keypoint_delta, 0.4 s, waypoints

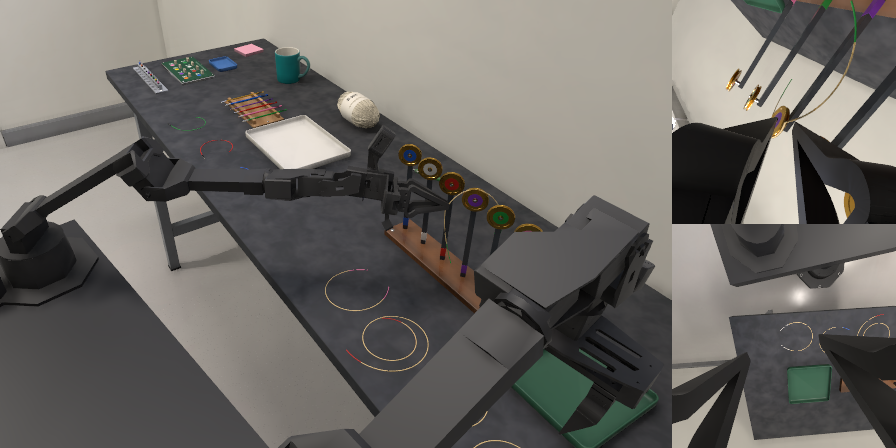R 190 470 350, -6 100 2, -69 -5 72, 66. L 181 571 829, 99 11 -12, 7 35 94, 16. Camera 1622, 0 60 80, 100 0 0

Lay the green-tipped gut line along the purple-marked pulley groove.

R500500500500500500500500500 L444440504492532498492542495
